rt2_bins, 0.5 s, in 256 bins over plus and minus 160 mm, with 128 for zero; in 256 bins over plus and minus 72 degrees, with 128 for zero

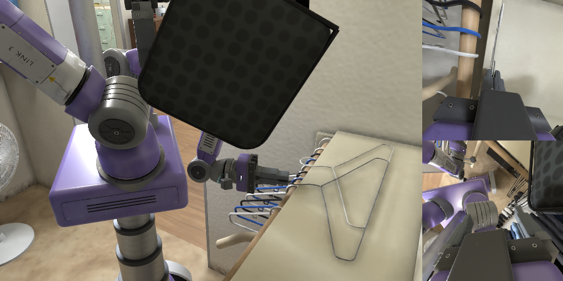R 93 -231 1335, 0 0 -100, 0 -100 0, 94. L 404 -146 969, 87 -49 0, 0 0 100, 6. Camera 86 -827 1458, 17 88 -45, 98 -21 -4

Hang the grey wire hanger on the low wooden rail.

0 128 128 128 128 128 128 0 128 128 129 128 128 128 255
